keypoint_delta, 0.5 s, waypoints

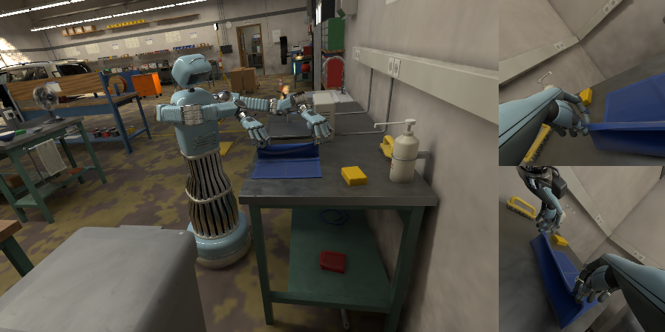R 8 451 1140, 8 99 -15, 46 -17 -87, 0, tips 16 77 124, 25 90 127, 9 91 128, -11 90 122, -27 92 106. L 265 450 1096, 3 100 -9, -38 9 92, 0, tips 15 -81 125, 27 -94 128, 5 -93 127, -11 -90 122, -28 -93 107. Camera 1417, -5 44 90, 99 12 0

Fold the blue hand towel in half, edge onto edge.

R490490403493500499483498486t502521492i496486494m497490496r500500500l500500500 L482491400502501498499500497t504475488i494517494m500511497r500500500l500500500
